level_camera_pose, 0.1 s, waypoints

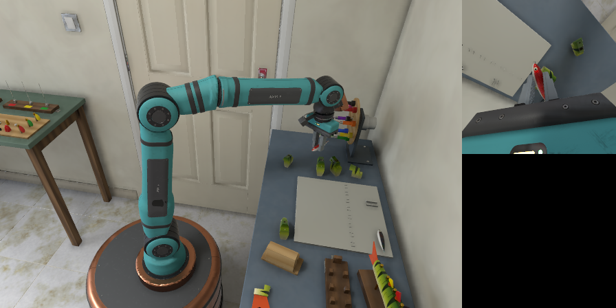R 328 697 955, 4 100 0, -61 2 79, 18. Base. Camera 875, 0 61 79, 100 0 0
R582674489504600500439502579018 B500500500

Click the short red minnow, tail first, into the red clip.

R586666511502600501472500596000
